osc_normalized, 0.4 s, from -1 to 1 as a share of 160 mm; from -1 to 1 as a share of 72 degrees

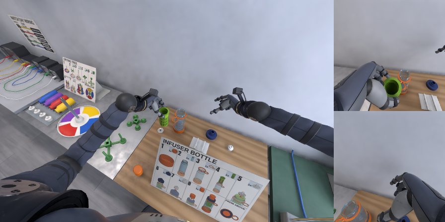R 622 -143 273, 17 65 -74, 97 -26 0, 58, tips 15 -3 125, 15 97 125, 6 44 74, -10 40 66, -21 39 59. L 530 116 283, 10 -55 -83, -99 -17 0, 36, tips 15 -10 125, 14 -79 125, 6 -44 68, -10 -41 61, -21 -40 55. Base. Camera 127 15 752, 65 13 -75, 20 -98 0

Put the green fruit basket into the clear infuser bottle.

[0.000, 0.000, 0.000, 0.000, 0.000, 0.000, -0.22, 0.000, 0.000, 0.000, 0.000, 0.000, 0.000, 0.000, 0.000, 0.000, 0.000, 0.000, 0.000, 0.000, 0.000, 0.000, 0.386, -0.346, 0.167, -0.002, 0.000, 0.163, 0.55, 0.000, 0.000, 0.000, 0.000, 0.000, 0.000, 0.000, 0.000, 0.000, 0.000, 0.000, 0.000, 0.000, 0.000, 0.000, 0.000, 0.000, 0.000]
